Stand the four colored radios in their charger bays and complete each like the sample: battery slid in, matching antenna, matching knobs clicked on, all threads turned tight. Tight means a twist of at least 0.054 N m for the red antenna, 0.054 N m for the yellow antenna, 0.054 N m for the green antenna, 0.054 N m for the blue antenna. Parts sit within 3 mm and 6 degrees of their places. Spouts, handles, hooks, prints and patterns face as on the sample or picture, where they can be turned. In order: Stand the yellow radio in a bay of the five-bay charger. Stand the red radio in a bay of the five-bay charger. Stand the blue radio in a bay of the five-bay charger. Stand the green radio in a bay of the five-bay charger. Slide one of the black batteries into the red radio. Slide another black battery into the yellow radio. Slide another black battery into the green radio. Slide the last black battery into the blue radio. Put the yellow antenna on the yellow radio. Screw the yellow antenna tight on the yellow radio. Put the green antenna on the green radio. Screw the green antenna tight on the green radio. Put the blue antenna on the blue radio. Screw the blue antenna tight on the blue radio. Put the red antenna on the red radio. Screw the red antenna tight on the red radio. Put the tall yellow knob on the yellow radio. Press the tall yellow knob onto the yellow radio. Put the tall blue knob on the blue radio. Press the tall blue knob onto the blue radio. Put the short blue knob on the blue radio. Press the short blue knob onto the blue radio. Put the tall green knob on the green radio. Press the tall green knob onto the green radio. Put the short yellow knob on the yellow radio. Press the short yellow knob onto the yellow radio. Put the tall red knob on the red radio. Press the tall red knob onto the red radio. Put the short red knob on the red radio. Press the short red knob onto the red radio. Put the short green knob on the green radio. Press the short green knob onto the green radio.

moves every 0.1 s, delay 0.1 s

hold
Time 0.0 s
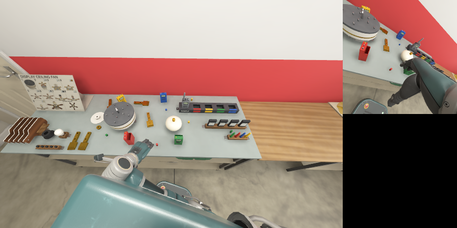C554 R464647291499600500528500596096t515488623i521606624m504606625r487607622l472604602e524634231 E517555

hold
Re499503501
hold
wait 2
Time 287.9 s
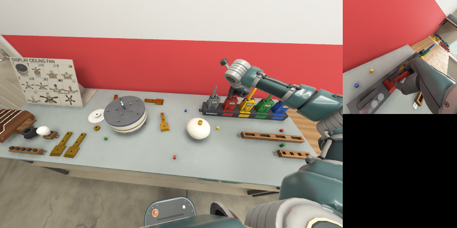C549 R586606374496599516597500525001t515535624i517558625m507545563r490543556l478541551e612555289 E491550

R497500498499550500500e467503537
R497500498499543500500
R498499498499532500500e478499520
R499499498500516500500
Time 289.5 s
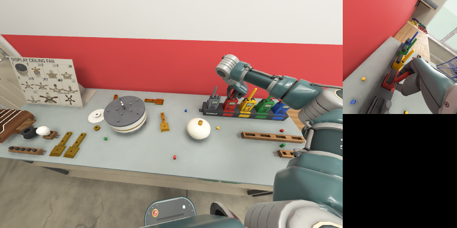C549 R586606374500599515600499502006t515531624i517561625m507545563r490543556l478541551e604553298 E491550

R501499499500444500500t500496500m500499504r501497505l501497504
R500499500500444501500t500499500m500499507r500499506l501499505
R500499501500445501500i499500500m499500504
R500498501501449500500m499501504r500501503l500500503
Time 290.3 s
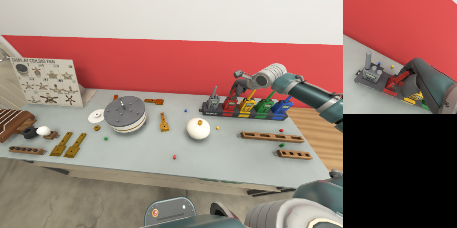C549 R585606374485599500507501600014t515526624i515567626m506544572r490541565l478539559e621554272 E491550

R499498501501461501500
R499498500501460500500
R498498500500458500500e488502526
R497499500500453500500
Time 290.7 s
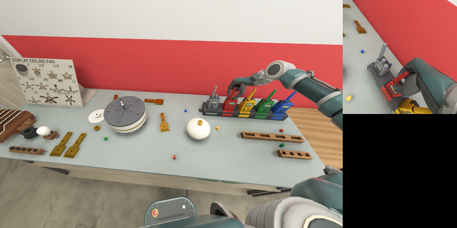C549 R586606375486599493459500591013t515526624i515567626m506543574r490541566l478539559e619555276 E491550

R496498500500449500500
R496500499500454500500
R497499498500464500500
R499498497500480500500
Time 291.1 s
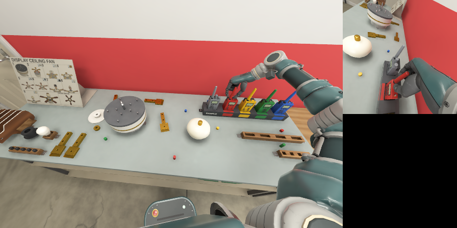C549 R585606375493599486411500545013t515526624i515567626m506543574r490541566l478539559e609557292 E491550

hold
R500499498
hold
Rt500503500i500496500
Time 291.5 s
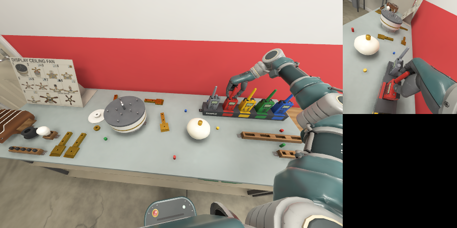C549 R585606374496599485404500529013t515526624i515567626m506543574r490541566l478539559e605557297 E491550

Rt500504500i500494500
Rt500504500
Rt500504500i501494500
R499499498501501500500t500503500i501494500
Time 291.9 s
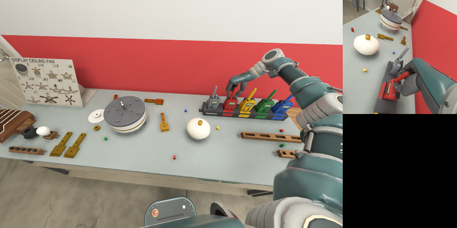C549 R585606374496599485404500529007t515530624i515561626m506544574r490541566l478539559e605557297 E491550

Rt500504500i501494500
R499500498500502500500t500504500i500500499
R499500499500509500500t500501500i500496499
R500501499500518500500t501506498i502490497m500500499r500500499l501500499
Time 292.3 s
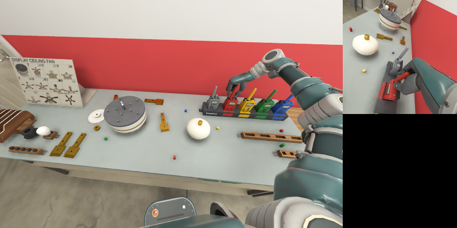C549 R585606374495599485405500530003t515533624i516558626m506544574r490541566l478539559e606557296 E491550

R501501498500529500500t501512496i502484495m500500497r500500497l501500497
R502501497500538500500t502515495i503483494
R502501497500543500500t502515495m500500497r500500497l501500497
R501501497500545500500m500500497r500500497l501501498
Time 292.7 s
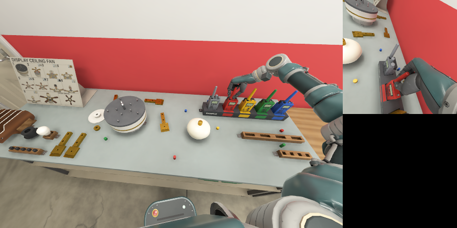C549 R586606375489599489429500570001t515534624i516557626m506544571r490541563l479539557e614557285 E491550

R500501497501543500500m500500497l501501498
R500500497501541499500m500500497r500500497l500500498
R500500498500539500500
R499501498500539500500t504514495m500500497r500501497l500500498
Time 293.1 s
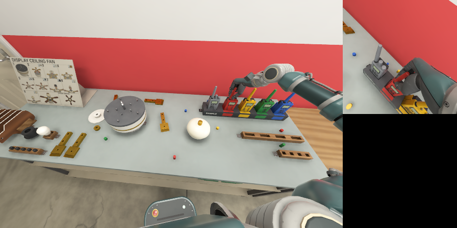C549 R586606375485599496475500597001t514534624i517557626m506544568r490541560l479540554e620555273 E491550

R499501497500540500500
R499500497500542500500m500500497r500501498l500501498
R498500498500546500500
R498500498500549500500
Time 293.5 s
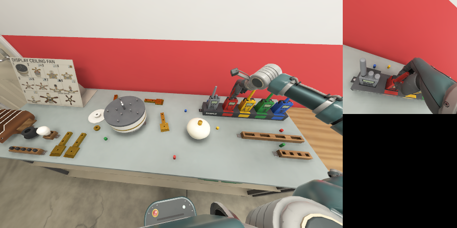C549 R586606374485599506540500592001t514534624i517556626m506544564r490542557l479540552e621555272 E491550

R498500498500551500500t504515495m500501499r499501499l500501499e484496535
R497500498500552500500
R497500498500552499500e474496543
R497500498499552500500
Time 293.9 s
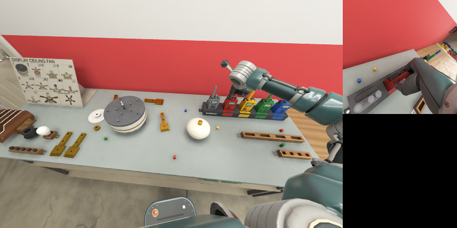C549 R586606374493599515591500541001t514534624i517556626m506545563r490542556l478542551e614554285 E491550

R497500499499552500500
R497500499499549500500
R497500498499542500500t505515496r500501500e471501529
R497500498499530501500
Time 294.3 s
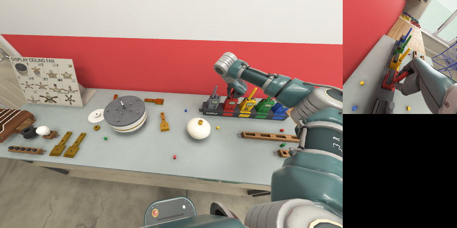C549 R586606374505599516596500471002t514534624i517556626m506545563r490542556l478542551e602555301 E491550

R498500499500515501500
hold
hold
R499500499499498500500t504512496i501488495e500497500
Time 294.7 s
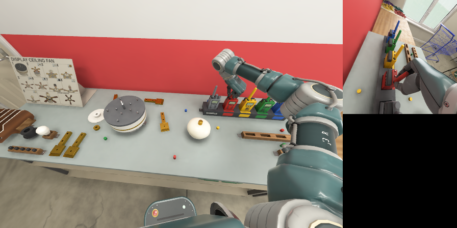C549 R586605374508599515588500452002t515533624i517556626m506545563r490543556l478542551e597554306 E491550

R499500499499494500500t502505499i500495499e503496497
R499500499500485500500t500499500i500501500
R500500499500475500500
R501500499500461500500t500498500i501501500
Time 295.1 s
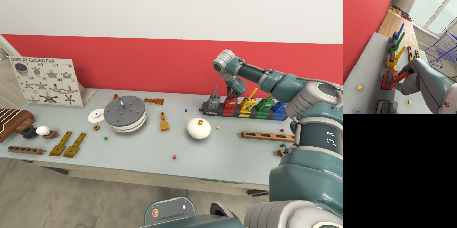C549 R586605374506599515594500466004t515532624i517558626m506545563r490543556l478542551e598553304 E491550

R501500499500450500500t500498500i500502500
R501499499500445500500t500495500i499505499m500500501r500499501l500500501e534497459
R501498499500445500500t500493500i498509499m500498504r500498503l500499503
R500498500500445500500t500496500i498507500m500497505r500499503l501497504
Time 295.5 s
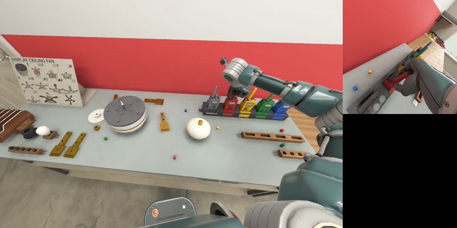C549 R586607374495599514593500536009t515529624i517561626m506545564r490542557l478542551e610553291 E491550

R500499500501445500500t500499500i499504500m500499506r500499506l500499504
R500499500501448500500r500499505l500500502
R500498500500453501500r500500504l501500502
R500498501500456501500m500500502r500500502l501500502
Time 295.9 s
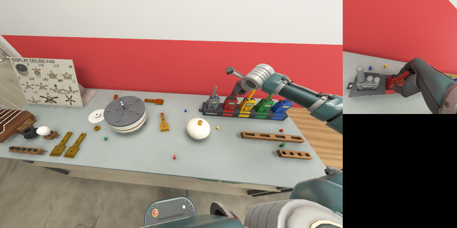C549 R585607374487599506542500591014t515526624i515567626m507543570r490541563l478540555e619554275 E491550

R500498501501459501500m500500502r500500502
R500498501501461501500m500500502l500500502
R500498501500462500500m500500502
R499498501500461500500r500499501l500500502
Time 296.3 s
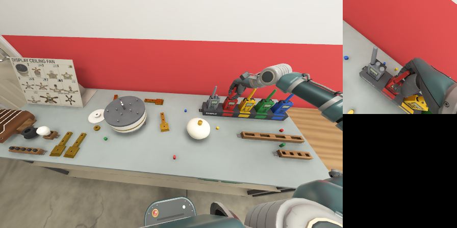C549 R586606374485599497484501599014t515526624i515567625m507543572r490541565l478540558e621554272 E491550

R498498500501459500500m500501502
R497498500501454500500
R497499499500449500500
R496499499500452500500l501499500
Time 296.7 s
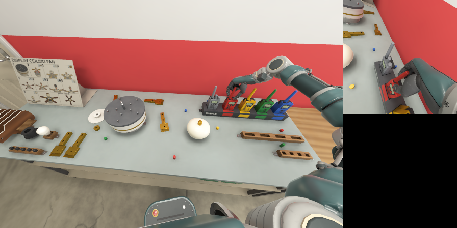C549 R585606375490599489429500570014t515526624i515567625m507543574r490540566l478540559e616556281 E491550

R497500499500460500500
R498499498500476500500e478500529
R498498498500490500500
hold
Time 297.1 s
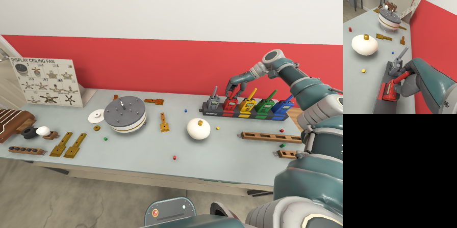C549 R585606374495599485405500530014t515526624i515567625m507544574r490540566l479539559e606558296 E491550

hold
Rt501502500i500498500
R498499499500501499500t500505500i500495500
Rt500505500i500495500
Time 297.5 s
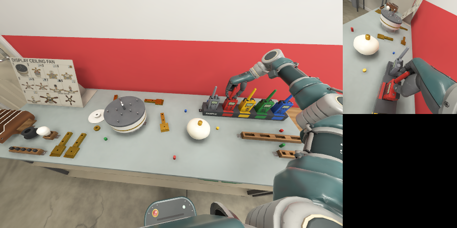C549 R585606375496599485404500529012t515527624i515566626m507544574r490540566l479539559e605557297 E491550

R499499498500501500500t500505500i500495500
Rt500504500i500494500
Rt500504500i501494500
R499500499t500504500i501494500
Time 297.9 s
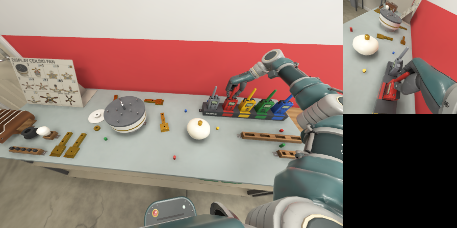C549 R585606375495599485405500530003t515533625i516560626m507544574r490540566l479539559e605557296 E491550

R499500499500502500500t500505498i501494498
R499501498500508500500t502516494i503483493m500500497r500501498l500501498
R500501498500517500500t503527488i505474487r500500497l500500497
R501500498500528499500t503529487i505473486m500500497r500500497l501500497
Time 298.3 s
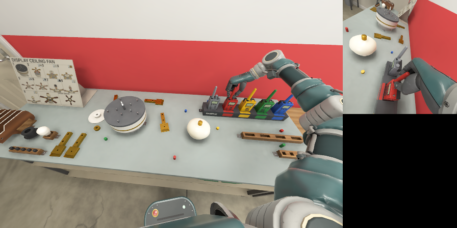C549 R585607375494599485407500538001t515534624i516557625m507544573r490540565l479539558e607557295 E491550

R501500498500538499500t504529487m500500497r500500497l501500497
R501500497501543500500m500500497r500500497
R501500497501545500500i505473486m500500497r500500497l500500498
R501500498501544500500m500500497r500500497l500500498
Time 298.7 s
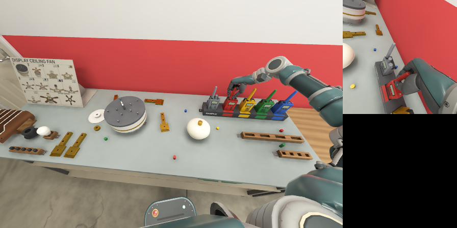C549 R585607375488599490441501581000t514535624i516557625m507544569r490540561l479539555e616557282 E491550

R500500498501541500500
R500501498500539500500m500500497r500501497l500501498
R499501498500539500500
R499500498500540500500t506528488m500500497
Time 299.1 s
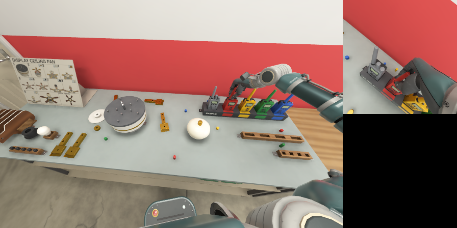C549 R585607375485599499496500600000t514535624i516557625m507544566r490540558l479540552e621555272 E491550

R499500498500541500500e498498508
R499500498500545500500m500501498r500501499l500501499
R498500498500551500500
R498500498500555499500e482500537
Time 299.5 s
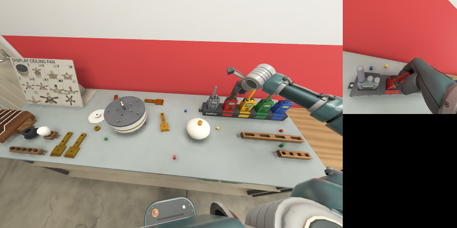C549 R585607374486599507547500588000t514535624i516557625m507544563r490541557l479541552e620555275 E491550

R498500498500556499500t507528488r499502499
R497500498500550499500
R497500498500541500500
R498500498499526500500
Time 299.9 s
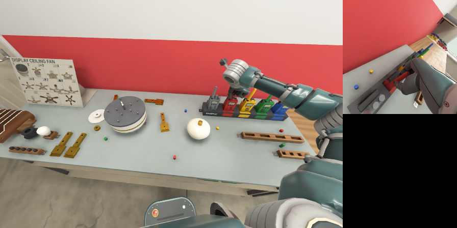C549 R585607374497599516597499524001t513535624i516557625m507545563r490543556l478541551e611555290 E491550

R499500498499511500500
hold
hold
R499500498499512500500t510528488i505473487
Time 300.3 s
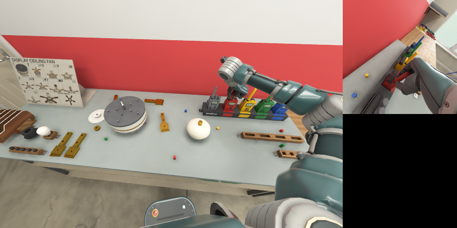C549 R585607374499599516600500508000t512535624i517556625m507545563r490543556l478541551e607556295 E491550

R498500498500524500500
R497500499500528500500e482501519
R498500499500526500500
R498500498500517500500t512528488
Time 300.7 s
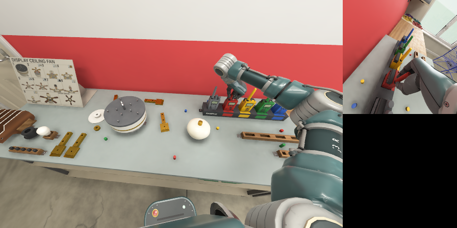C549 R585607374504599516597500477000t511536623i516556625m507545563r490543556l478541551e602556300 E491550

hold
R499500498
Rt514528487i505474487
R499500499499501500500
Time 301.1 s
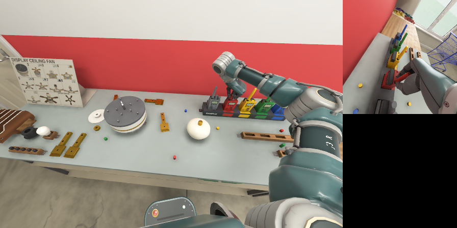C549 R585606374505599515594500467000t511536623i516556625m507545563r490543556l478541551e599557303 E491550

R499500499499506500500
R499500499500511500500e491497509
R498500499500514500500e490491509
R498500499500514500500t515528487e490489509
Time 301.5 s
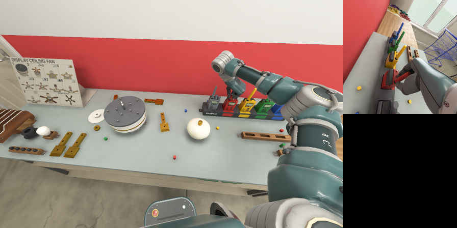C549 R585606374507599514590500457000t511536623i517556625m507545563r490543556l478541551e598556305 E491550

R499499499500509500500
hold
Rt517528487
hold
Rt514522491i503480491
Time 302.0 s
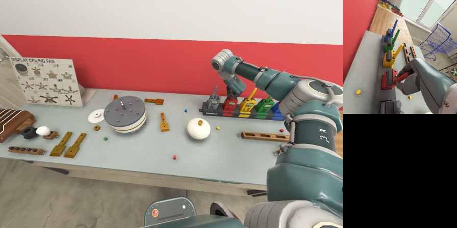C549 R585606374508599513586499448000t510536623i517556625m507545563r490543556l478541551e595553307 E491550

Rt505508498i501493498
R499500498t500499500i500501500
Ri500501500
R499499499t501498500i499502500
R499490499t501498500i499502500
R498480499t502494500i499505499m500500502r500499501l500499501
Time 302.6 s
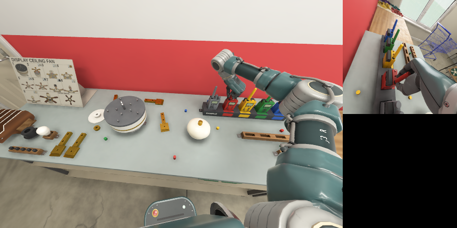C549 R585606374508599513586499448003t509534623i517559626m507545563r490543556l478541551e595553307 E491550

R498470498t503493501i499508500r500499502l501498503e498471500
R498465499t503494501i499507500m500499507r500498506l501498505e497465498
R499466499t503497501m500497506r500499504e496468498
R499473499m499499506e496479499
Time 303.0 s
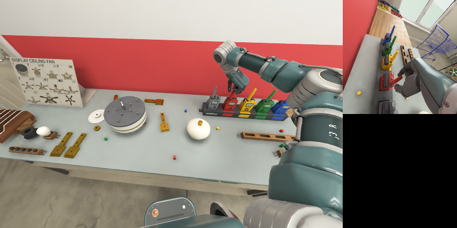C549 R585596374509599513586499448013t512527624i516566626m507545566r490541559l479539554e594543306 E491550

R499484499m499500505r500498503l500500502e498488498
R499494499t501500500
Rr500499503l500500502
hold
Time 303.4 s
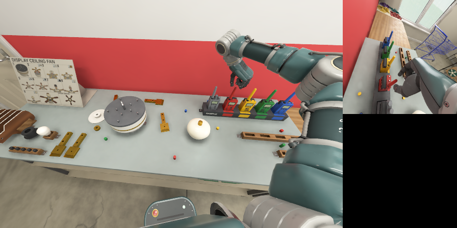C549 R585589374509599513586499448014t514526625i515568626m506543573r490539563l478539557e594537306 E491550

Rl501500502
Rt500496501i500506501m500500505
Rt500485502i500518502m499503521
Rt500472501i503526501m499524542r500501501
Rt500468498i506528498m499556544
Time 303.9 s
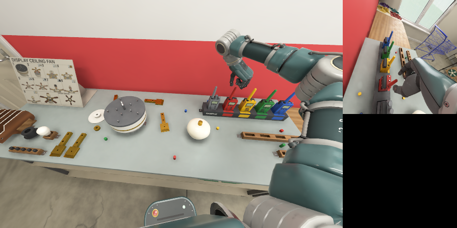C549 R585589374509599513585499448023t515521626i515576627m506543582r490539565l479539559e593537306 E491550

Rt501477496i506520496m501555527
Ri505510497m501535506
Rm501516500
Rm501507500
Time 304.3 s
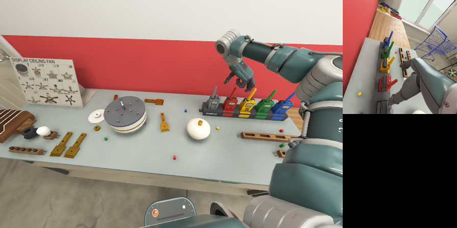C549 R585589374509599513585499448096t515489623i522602625m506599625r490540566l479539560e593537306 E491550

hold
hold
hold
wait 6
R499487499501497501500t499511502i501497500m500494500
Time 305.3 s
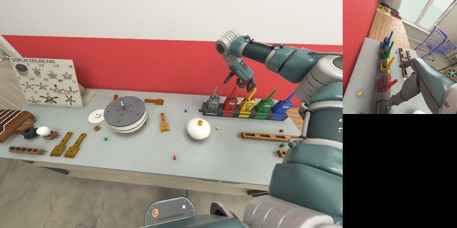C549 R585589374509599513585499448096t516488623i523601626m507606625r490540566l479539560e593537306 E491550

R500472499501493502500t499517502i501492500m500489500e504487493
R500457501501488503500t500516501i501493499m500488500e502476491
R500453507502485503500t500511500i500495498m500488500e499475493
R502479521502484504500t500510500i500493499m500488500
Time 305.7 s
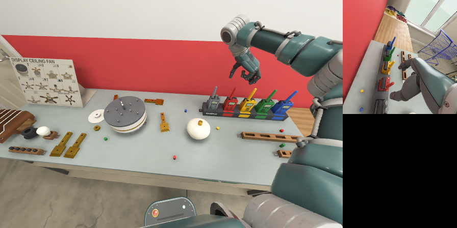C549 R585576375504599515591503459073t515505625i524592626m506594625r490540566l479539560e595531303 E491550

R504516532501483504500t500513500i500489500m500488500
R506546534500483504500t500512500i500488500m500488500
R505557528501483504500t500510500i500488500m500488500
R504561523501482504500t500509500i500488500m500488500e502525504
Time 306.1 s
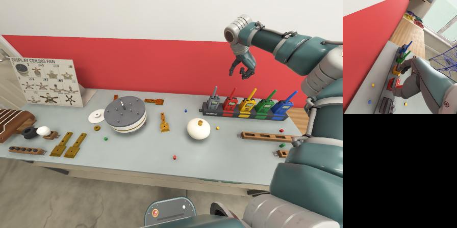C549 R587584388493599515598509482046t515518625i524580625m506579625r490540566l479539560e593532305 E491550

R504562520501482504500t500500499i500499500m500499500e499525507
R503563520501483504500t501511497i499494499m500494498r500500498l500500499e496528508
R503564519500483504500t500502500i500495500m500496500r500500501l499500500e493531509
R503560516500484504500t500507499i500495499m500495499r500500499l500500499
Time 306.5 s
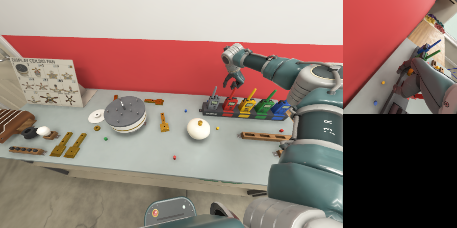C549 R588610397484598512598515508029t515527623i523571625m506570624r490540565l479539559e592543308 E491550

R502553510500486504500t499497501i501500500m500500501r500500501l500500501
R500540504500490502500t500502500i500498500m500498500l501500500
R498527501501495501500t501511497i499493499m500494498r500501498l501500498
R497514499t500501500i499500500m500499500r500501500l501500500
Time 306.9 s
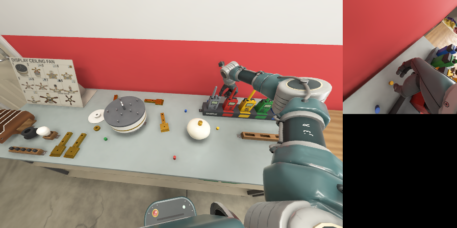C549 R588630401477597508595520525024t515528624i524568625m506567625r490540566l479539559e590554310 E491550

Rt500495501i500502501m500502501r500500501l500500501
R499500498500500500500
hold
hold
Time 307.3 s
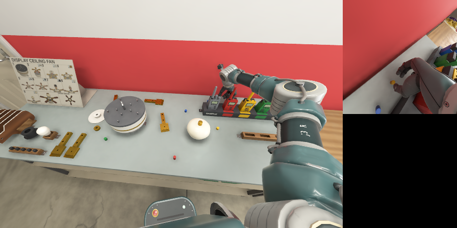C549 R588632401477597508594520526025t515527624i523568626m506567625r490540566l479539560e589556311 E491550

R499499499
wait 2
R496507499
R492514500500499500500
R492517500
